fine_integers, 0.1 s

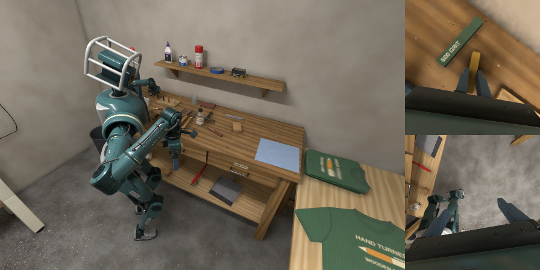R 269 -398 259, 0 0 -100, 0 -100 0, 110. L 218 785 22, 15 52 -84, 96 -27 1, 17. Base. Camera 223 -1009 836, 21 78 -59, 97 -23 5
26872,-39845,25943,31409,6,5,11000,21802,78545,2168,-21745,-16503,-6471,1711,0,0,0

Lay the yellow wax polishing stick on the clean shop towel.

26871,-39845,25944,31408,5,6,11000,21802,78545,2368,-21743,-16506,-6467,0,4,3,0
